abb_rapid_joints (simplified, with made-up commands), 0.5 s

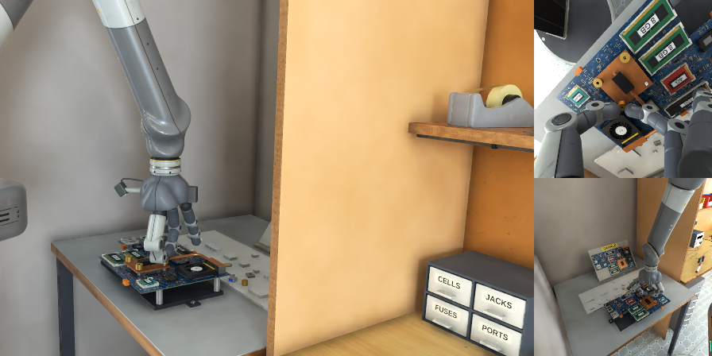R joints 14 27 -12 131 8 27 -60, 416 -165 71, 0 0 -100, 97 26 0, 6, tips 0 -17 158, 30 116 164, 0 13 161, -30 116 164. Torso joints 780. Base. Camera -464 -777 437, 90 40 -18, 41 -91 4
MoveAbsJ [13.9,26.7,-12.0,131.4,7.5,26.6,-59.8], v10, fine, tool0;
g_MoveTo 6.0;
Set_thumb [0.0,-16.5,157.8];
Set_index [30.3,115.6,164.5];
Set_middle [0.0,12.8,160.8];
Set_ring [-30.3,116.0,163.9];
Set_torso [780.2];
Set_base [0.0,0.0,0.0];

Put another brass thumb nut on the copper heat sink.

MoveAbsJ [14.2,27.1,-11.8,131.4,7.9,26.1,-59.8], v10, fine, tool0;
g_MoveTo 12.0;
Set_thumb [0.0,-20.7,157.9];
Set_index [30.3,115.5,164.6];
Set_middle [0.0,16.3,160.4];
Set_ring [-30.3,115.7,164.1];
Set_base [0.1,0.0,0.0];
